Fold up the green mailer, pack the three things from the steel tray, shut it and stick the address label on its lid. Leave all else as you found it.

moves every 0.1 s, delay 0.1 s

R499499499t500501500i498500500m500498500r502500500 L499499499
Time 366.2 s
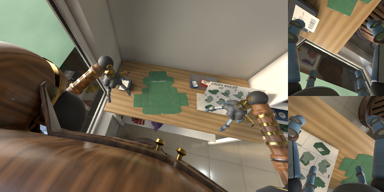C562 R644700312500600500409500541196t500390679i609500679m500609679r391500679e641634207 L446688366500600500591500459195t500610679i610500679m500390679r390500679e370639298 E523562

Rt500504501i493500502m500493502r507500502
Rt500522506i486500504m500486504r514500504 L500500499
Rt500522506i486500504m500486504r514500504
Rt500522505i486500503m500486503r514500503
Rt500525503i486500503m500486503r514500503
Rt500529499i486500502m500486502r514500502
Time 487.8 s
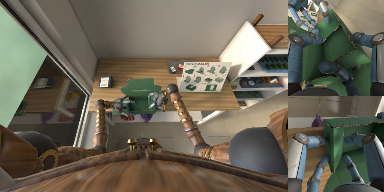C562 R521728353462593505433469568066t500457679i543500679m500543679r458500679e580672250 L476735349594534507507499400149t500570681i559500679m501402677r526500613e434674250 E499562

R505496500500499508500i488500500m500488500r511500500
R505495500500499508500t500499500i488500500m500487500r498500500 Lt500492497
R504495499500499507500i488500500m500487500 Lt500493496
R504495499500499507500i488500500m500487500
R504495499500500507500t500506498i495500497m500495497r509501498 Lt500485497
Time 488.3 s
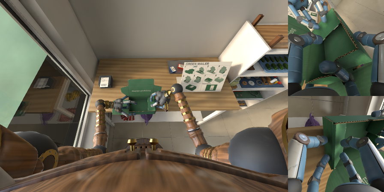C562 R522726353451587505436461567051t500457679i528500679m500527680r459499679e581671249 L475735349594534507507499400149t500574679i559500679m500405678r526500613e434674250 E499562

R503496499500500505500t500516495i485500491m500485490r525501492 Lt500476496
R503497499500500503500t500505500i496500500m500498500r504500500 Lt500475496
R502498499t500505502i501500503m500501503r496500502
R501498499t500506503i510500505
R501498499t500510501m500501502
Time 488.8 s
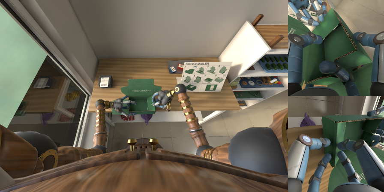C562 R524724353445584505439457566034t500466679i520500678m500520678r466500678e583671248 L475735349594534506507499400149t500571678i559500679m500403677r526500613e434674250 E499562

R502498499t500512499 Lt500489501
Rt500507495i483500493m500486493r515500494 Lt500486501
R502499499t500513491i470500485m500474485r528500488
Rt500506495i478500490m500482490r520500492 Lt500481499
R501500499t500501500i494500499m500495498r504500500 Lt500476497
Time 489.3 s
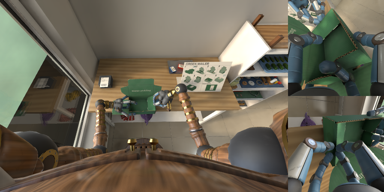C562 R525723353445584505439457566010t500480675i512500674m500510674r481499672e583671248 L475735349594534506507499400149t500572680i559500679m501403677r526500613e434674250 E499562

R501503500t500497502i501500502m500501501r489501506 Lt500475496
R501506500i501500501
R501508500r493500503
R501509500t500500499i497499498m499497498r495500502
Rt500501499i495498497m499495497r496499502
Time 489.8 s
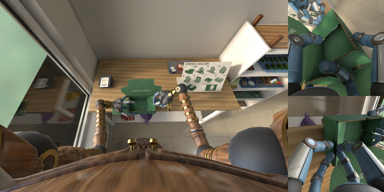C562 R525724354445583505439456566016t500477677i515502676m502513676r481501672e583671248 L476735350594534506507500400149t500570680i559500679m501402677r526500613e434674251 E499562

Rt500502499i493498497m498494497r496499503
Rt500502499i492498496m498492496r497499502
Rt500503499i491498495m498491495r498499502
Rt500503499i490498495m498490495r499499502
Rt500503499i489498494m497489494r500499501
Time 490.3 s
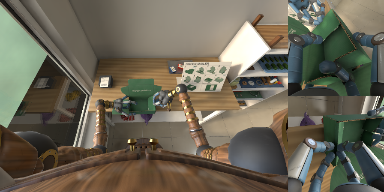C562 R525725354445583505440456566013t500481675i515502676m503513676r482501671e582671248 L476735350594534506507500400149t500570680i559500679m501402677r526500613e434674251 E499562

Rt500502499i487498493m497488494r501499501
Rt500502498i486498492m497487492r502500500
Ri485498492m497486492r503500500
Rt500503498i484498491m497486491r504500499
R501506498t500503498i483498490m497485490r504500499
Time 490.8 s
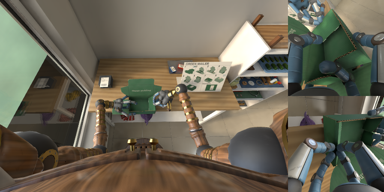C562 R525725354445583505440456566010t500483673i515502676m503512676r483500671e582671248 L476735350594534506507500400149t500570680i559500679m501402677r526500613e434674251 E499562

Rt500504498i482498489m497484489r505500498
Rt500504498m497483489r506500498
Rt500505498i480498488m497482488r507500497
Rt500505497i479498486m497481487r508499496
Rt500506497m497479486r509499496
